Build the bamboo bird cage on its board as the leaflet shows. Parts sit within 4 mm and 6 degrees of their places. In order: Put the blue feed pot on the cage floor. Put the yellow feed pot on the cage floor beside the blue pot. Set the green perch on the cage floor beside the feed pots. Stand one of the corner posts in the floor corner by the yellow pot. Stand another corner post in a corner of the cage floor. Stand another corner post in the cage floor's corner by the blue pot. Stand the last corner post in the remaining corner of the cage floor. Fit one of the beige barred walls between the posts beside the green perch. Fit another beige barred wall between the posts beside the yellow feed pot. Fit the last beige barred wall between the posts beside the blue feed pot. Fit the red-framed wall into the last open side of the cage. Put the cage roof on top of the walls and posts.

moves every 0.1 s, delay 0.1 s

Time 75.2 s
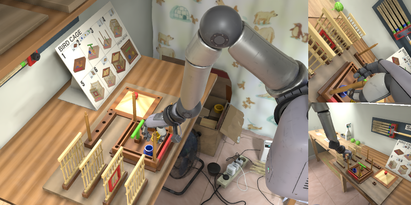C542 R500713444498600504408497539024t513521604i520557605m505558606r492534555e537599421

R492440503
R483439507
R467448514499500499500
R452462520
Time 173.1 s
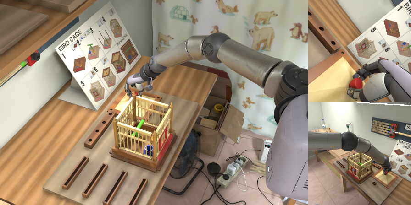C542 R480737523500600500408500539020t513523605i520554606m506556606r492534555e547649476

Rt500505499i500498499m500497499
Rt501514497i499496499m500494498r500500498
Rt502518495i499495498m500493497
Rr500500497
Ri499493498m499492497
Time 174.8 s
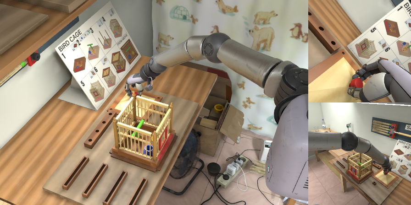C542 R480737523500600500408500539016t513524605i520552605m505555605r492531552e547649476

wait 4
R500490499
R500480499
R500462499
R501447498
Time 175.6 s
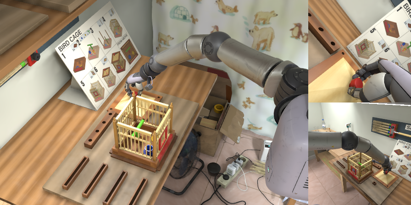C542 R480735523501600500408500539016t513525605i520552605m505555605r492529554e547647476

R501435498e504445496
R501428499e504443491
R501425499e504445488
R501424499e506448486
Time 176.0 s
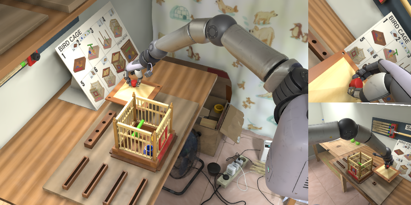C542 R480718523500600500408500539016t513525605i520552605m505555605r492529554e548632476

R502424497e507451484
R503427492e508453481
R505440475
R509456457
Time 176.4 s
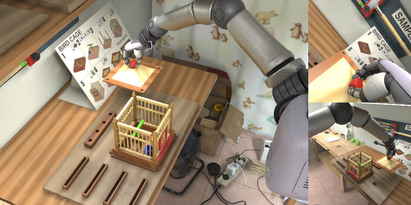C542 R480695523500600500408500539016t513525605i520552605m505555605r492529554e550616471

R512475440
R514487432
R515495428
R514498427
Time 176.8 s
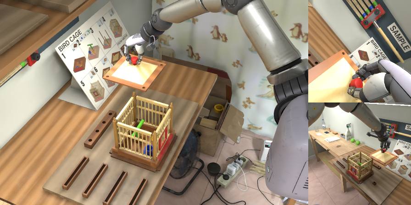C542 R483685508500600500408500539016t513525605i520552605m505555605r492529554e554601462

R514500426
R514500426
R514502430
R513505437
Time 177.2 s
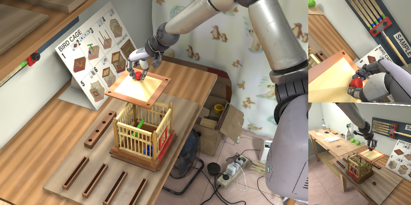C542 R487685486500600500408500539016t513525605i520552605m505555605r492529554e557591452

R509512455
R506516473
R502514488
hold
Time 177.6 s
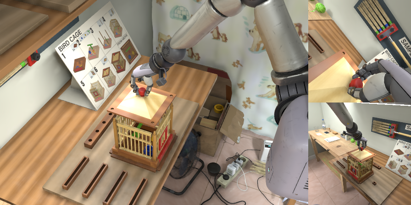C542 R490688470500600500408500539016t513525605i520552605m505555606r492529554e557587445

hold
hold
hold
hold
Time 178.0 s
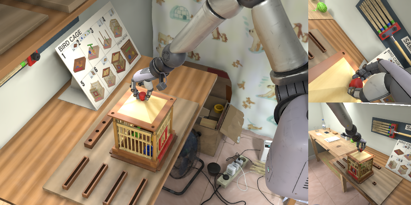C542 R490690469500600500408500539016t513525605i520552605m505555606r492529554e556588446

R501499499
R501500498500498500500
R501501497501497501500
R501502497501497501500
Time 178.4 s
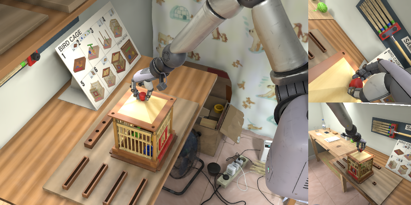C542 R490690469500600500408500539016t513525605i520552605m505555606r492529554e557588446

R501503498
R501505498
R501506498
R500506499
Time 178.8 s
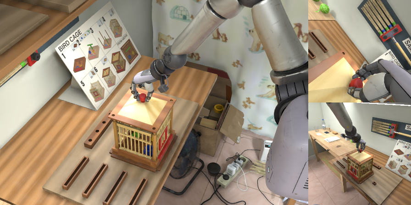C542 R491692468500600501407499537016t513525605i520552605m505555606r492529554e557589448

R500506499
R500505499
R501505499
R501505499
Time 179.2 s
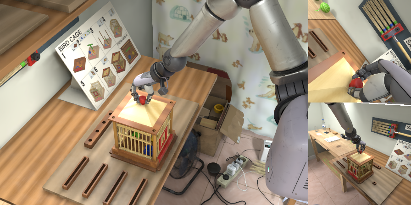C542 R491694468500600501407499537016t513525605i520552605m505555606r492529554e556590449

R501505499
R500504499
hold
hold
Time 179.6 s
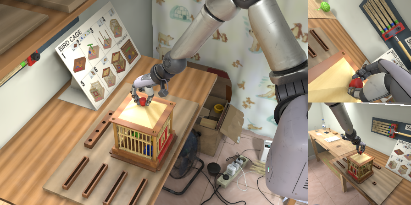C542 R491696468500600501407499537016t513525605i520552605m505555606r492529554e555592451

hold
hold
Re503501504
Re505502509
Re508503513
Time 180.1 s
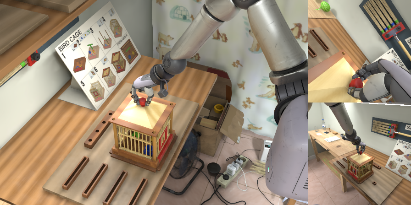C542 R490696468500600501407499537016t513525605i520552605m505555606r492529554e555592451

Re509504516
Re511505518
Re512507520
Re515510524
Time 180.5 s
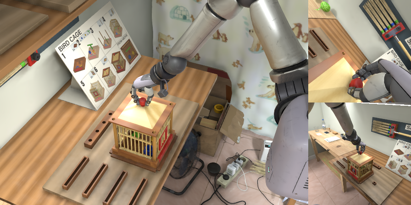C542 R490696468500600501407499537016t513525605i520552605m505555606r492529554e558593455

Re517513528
Re520517532
Re523523536
Re525529539
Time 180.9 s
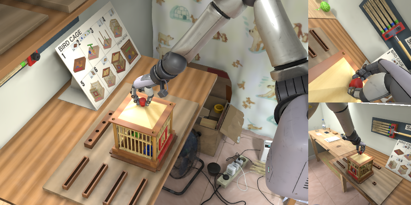C542 R490696468500600501407499537016t513525605i520552605m505555606r492529554e562596463

R501499498e527536540
Re527542540
R501499498500499500500e526547537
Re524549533
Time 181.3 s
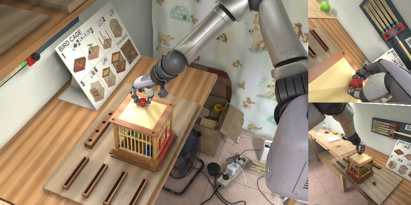C542 R490696468500600501407499537016t513525605i520552605m505555606r492529554e570606476

Re521550528
Re518549523
Rt501511497i499495499m500494498r500499501e514544517
Rt500504499i500498499m500498499
